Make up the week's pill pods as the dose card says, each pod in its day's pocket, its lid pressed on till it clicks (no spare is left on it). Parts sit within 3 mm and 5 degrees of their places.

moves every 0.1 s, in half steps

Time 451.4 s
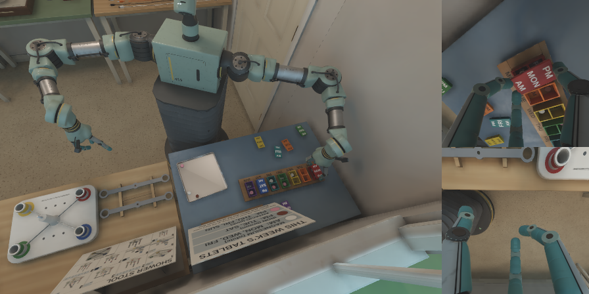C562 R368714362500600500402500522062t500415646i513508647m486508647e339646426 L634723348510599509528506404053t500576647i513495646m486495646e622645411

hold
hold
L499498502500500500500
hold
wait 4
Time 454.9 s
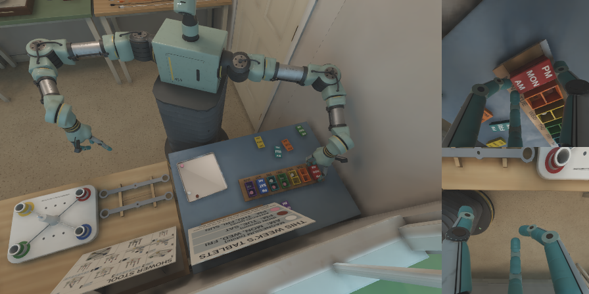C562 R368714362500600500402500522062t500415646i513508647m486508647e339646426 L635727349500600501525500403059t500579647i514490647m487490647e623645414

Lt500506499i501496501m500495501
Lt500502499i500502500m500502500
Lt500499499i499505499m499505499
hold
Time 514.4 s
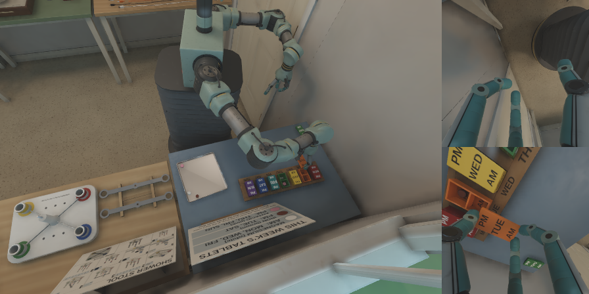C562 R617721358507600507470496595054t500426647i514507647m487507647e547658329 L601715464500600500411500453061t500585646i513492646m486493646e587657533

R524504404505508493500
R514506446501506496500
R506506472
hold
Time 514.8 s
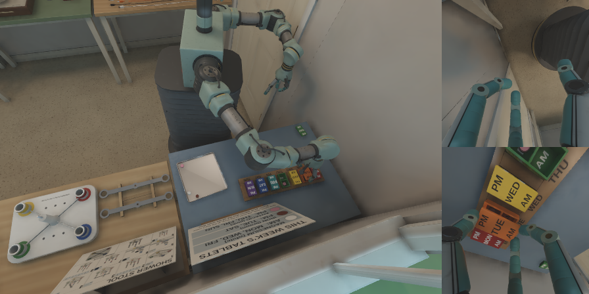C562 R621723346509599509474494596054t500426647i514507647m486507647e546659328 L601715465500600500411500453061t500585646i513492646m486493646e587657533

hold
hold
hold
R495498502501502498500
R495500502503502499500
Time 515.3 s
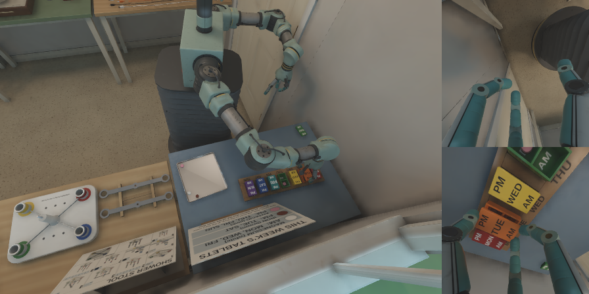C562 R621723345510599508474495596054t500426647i514507647m486507647e546659328 L601715465500600500411500453061t500585646i513492646m486493646e587657533

R495502502
R497504503
R497504503
R499504504
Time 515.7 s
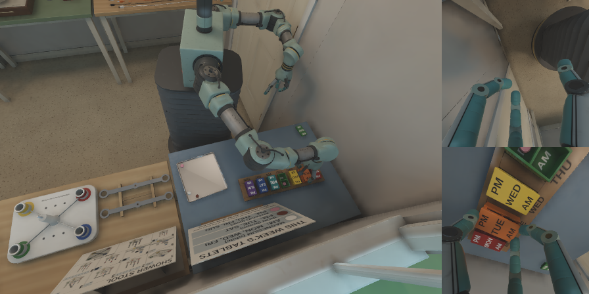C562 R621724345510599509475493597054t500426647i514507647m486507647e545659328 L601715465500600500411500453061t500585646i513492646m486493646e587657533

R497502501
R496502499
R494502498499500502500
R496502499496500505500
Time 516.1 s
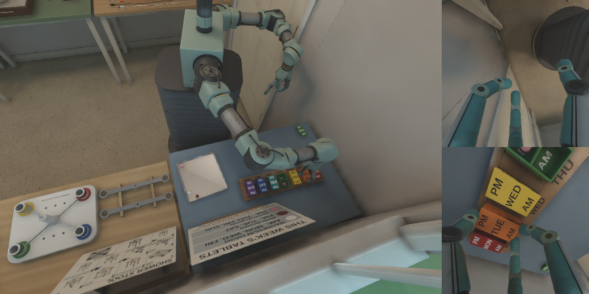C562 R621725345510599509475493597054t500426647i514507647m486507647e545660328 L601715465500600500411500453061t500585646i513492646m486493646e587657533

R499504502492500510500
R502504505489500513500
R502502507488500515500
R502500505489500513500
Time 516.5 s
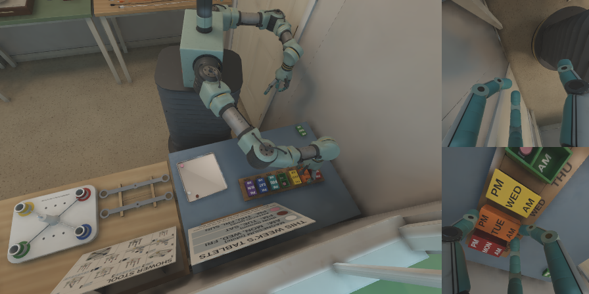C562 R621726345504600505475496597054t500426647i514507647m486507647e549659330 L601715465500600500411500453061t500585646i513492646m486493646e587657533

R500498504
hold
R497496503497500501500
hold
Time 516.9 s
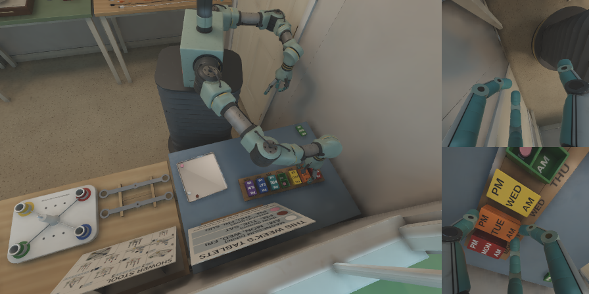C562 R621727345500600501475499597054t500426647i514507647m486507647e551659332 L601715465500600500411500453061t500585646i513492646m486493646e587657533

hold
hold
hold
Rt500502503i499502499m500502498
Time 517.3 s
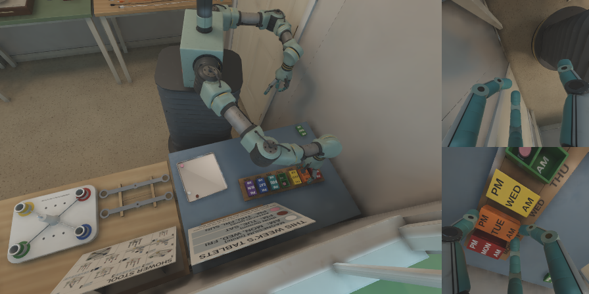C562 R621727345500600501475499597054t500426647i514507647m486507647e551659332 L601715465500600500411500453061t500585646i513492646m486493646e587657533

Rt500510506
Rt500515506i499503498m500503497
Rt500512505
Rt500504503i500498499m501498499
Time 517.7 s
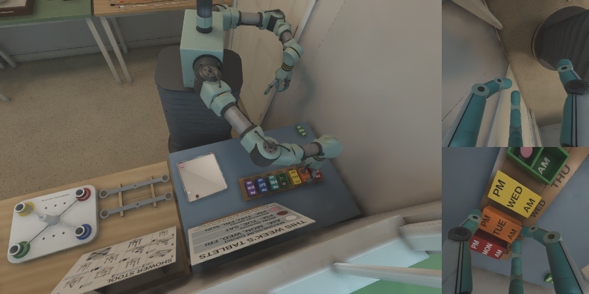C562 R621727344500600501475499597055t500429651i513511646m486512645e551659332 L601715464500600500411500453061t500585646i513492646m486493646e587657533

Rt500495500i500494500m501493501
hold
Rt500484492i500497501m500497502
Rt500494496i500498502m500498502
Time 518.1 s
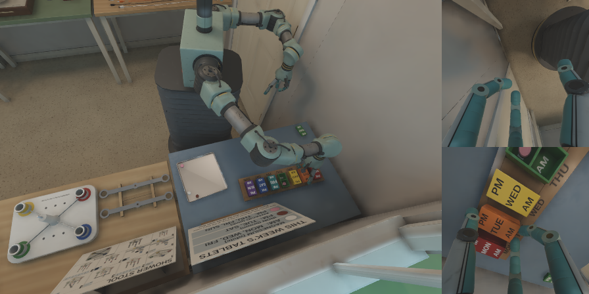C562 R621727345500600501475499597057t500420649i513507646m487507647e551659332 L601715465500600500412500453061t500585646i513492646m486493646e587657534

R498498499t500494495i500500501m500499501
Rt500497498m501500500
Rt500497499i500501499m502501498
Rt500499500i500501498m502501497
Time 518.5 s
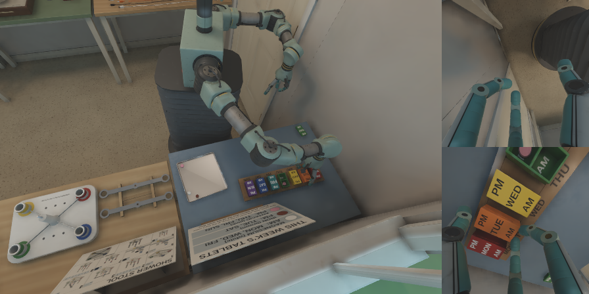C562 R621727345500600501475499597063t500413645i513507647m487508648e551659332 L601715465500600500411500453061t500585646i513492646m486493646e587657533

Rt500501501i500501498m501501497
R499496504i500500499m500500498
R497496507i500500501m499500500
Rm499499501
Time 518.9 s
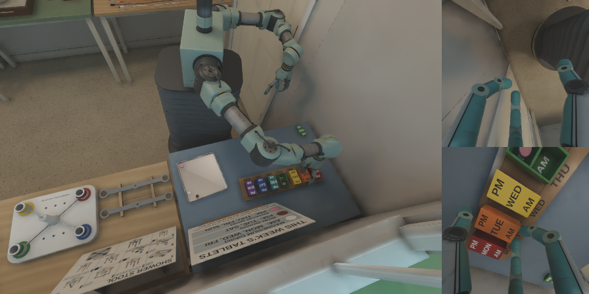C562 R621727345500600501475499597062t500413645i513508646m488508645e551659332 L601715464500600500411500453061t500585646i513492646m486493646e587657533

Rm499499502
Rt500502500
hold
hold
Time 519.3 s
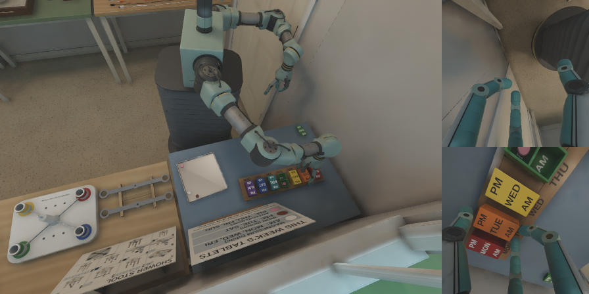C562 R621727345500600501475499597061t500416646i513508647m487508647e551659332 L601715465500600500411500453061t500585646i513492646m486493646e587657533

R497496503
R496492505
R496486505
R497478501
R498476499
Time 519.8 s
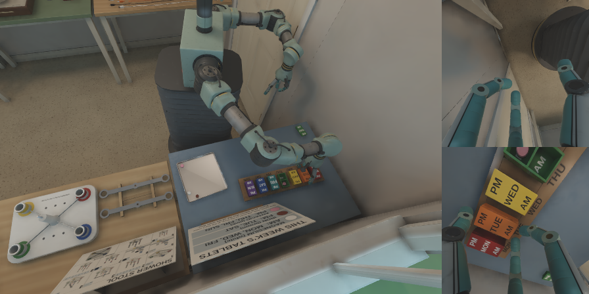C562 R621725346500600501475499597061t500416646i513508647m487508647e551658332 L601715465500600500411500453061t500585646i513492646m486493646e587657533

R504478484
R509484465
R513492449
R512498445498498499500
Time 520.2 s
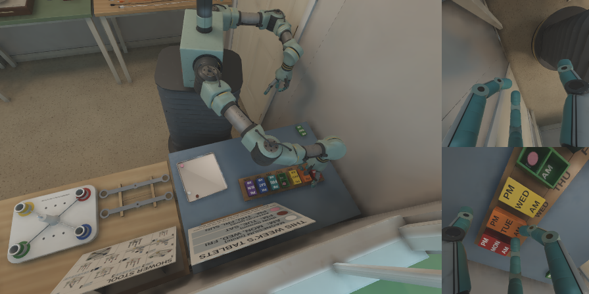C562 R622723340500600501475499597061t500416646i513508647m487508647e552657332 L601715465500600500411500453061t500585646i513492646m486493646e587657533

R510504457
R506508472
R501512487
R497516497
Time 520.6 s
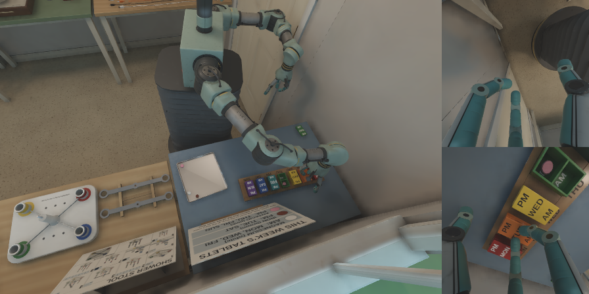C562 R624725335500600501474500597061t500416646i513508647m487508647e553657333 L601715465500600500411500453061t500585646i513492646m486493646e587657533

R497518501
R497524501i500499500
R498524499m499501500
Rm499502501
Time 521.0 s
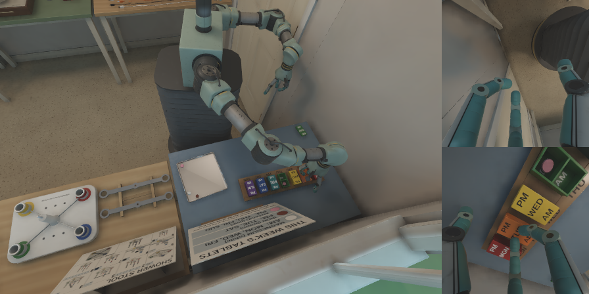C562 R624725336501600501475499597060t500416646i514507646m487506646e553658333 L601714465500600500411500454061t500585646i513492646m486493646e587657533

R497512497i500502502m498504502
R497500497i500502503m498505503
R497486497i499503503m498506503
R498474499i500500501m500500501
